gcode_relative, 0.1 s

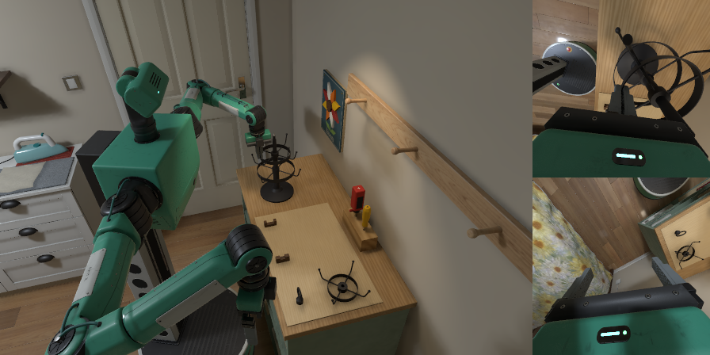R 477 -483 474, 0 -1 -100, 0 100 -1, 110. L 314 450 238, 1 1 -100, 93 37 1, 3. Base. Camera 603 -915 1195, -15 77 -62, 99 15 -6

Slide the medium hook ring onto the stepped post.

T2 G91 G1 X0.0 Y0.0 Z-0.4 A-0.1 B0.3 C0.0 S15.7
